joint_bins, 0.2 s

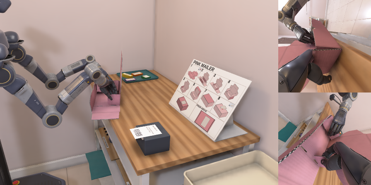R joints -10 37 4 91 22 -91 -69, 572 -72 903, 42 -13 -90, 26 96 -2, 0, tips 16 42 123, 22 54 126, 5 53 125, -12 52 121, -27 49 108. L joints 26 44 -26 69 67 -82 -114, 625 151 881, 64 -20 -74, 25 97 -4, 73, tips 15 -13 125, 21 -102 125, 4 -99 125, -13 -84 121, -27 -71 109. Torso joints 531. Base. Camera 300 -1234 1419, 33 86 -38, 93 -36 0

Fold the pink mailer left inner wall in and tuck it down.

128 128 128 128 128 128 128 0 128 128 128 128 128 128 128 128 128 128 128 128 128 128 128 128 128 129 126 130 127 128 188 128 128 128 128 128 128 128 128 128 128 128 128 127 125 128 128 128 128 128
